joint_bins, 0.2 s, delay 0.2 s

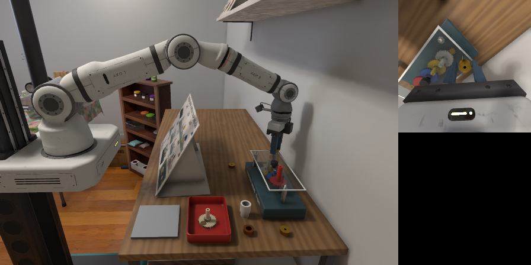R joints -6 65 52 0 64 -134, 781 78 921, 0 0 -100, 65 76 0, 33. Torso joints 568. Base. Camera 459 -706 1324, 4 92 -39, 100 -4 1

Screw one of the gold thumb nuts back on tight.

128 128 128 128 128 129 1 128 128 128 128
